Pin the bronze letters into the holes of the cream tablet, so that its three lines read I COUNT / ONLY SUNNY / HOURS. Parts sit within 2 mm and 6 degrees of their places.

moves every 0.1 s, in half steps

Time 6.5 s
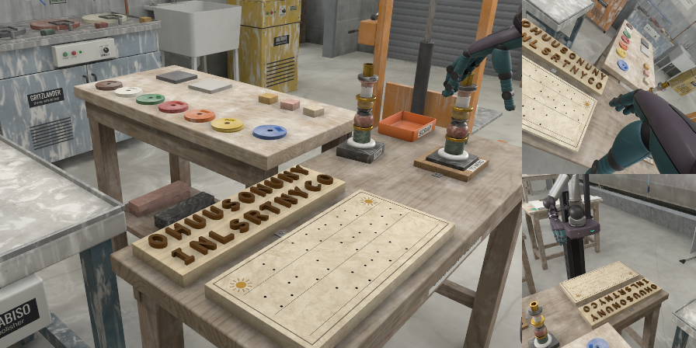C525 R603569478500600500432500573096t515488623i521606624m504606625r487607622l472604602e613472386

R501500498
B504497500
B515489500
R501500503 B528480500
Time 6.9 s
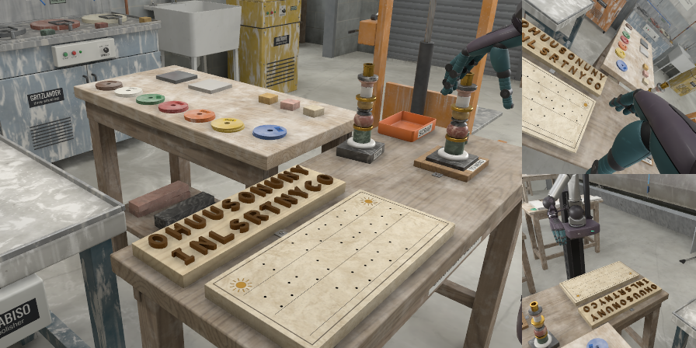C525 R602569481500600501432500573096t515488623i521606624m504606625r487607622l472604602e613472389

B537474500
B538474500
B531479500
B517488500
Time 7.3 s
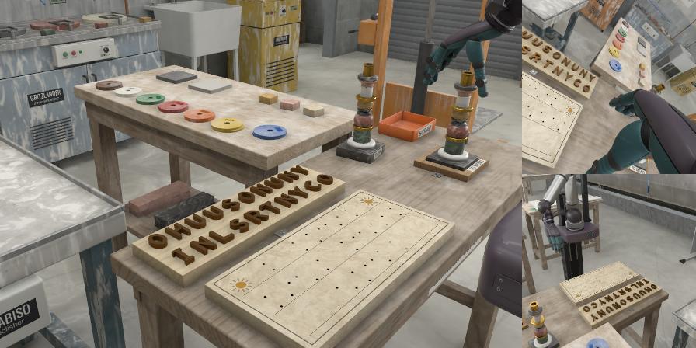C525 R599570501500600499431501573096t515488623i521606624m504606625r487607622l472604602e610472407

hold
hold
hold
hold
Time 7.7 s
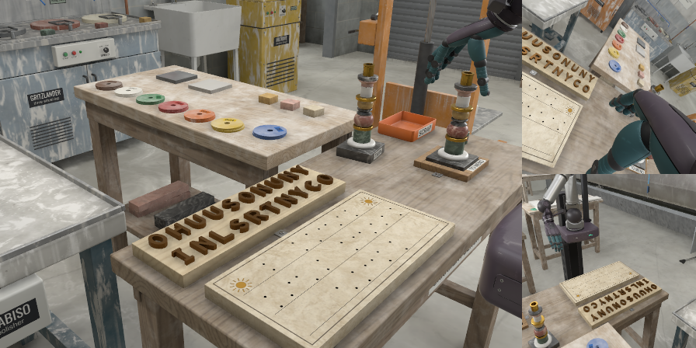C525 R600569499500600500432500573096t515488623i521606624m504606625r487607622l472604602e610472408

hold
hold
hold
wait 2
Ri501500500r500489501l500498501
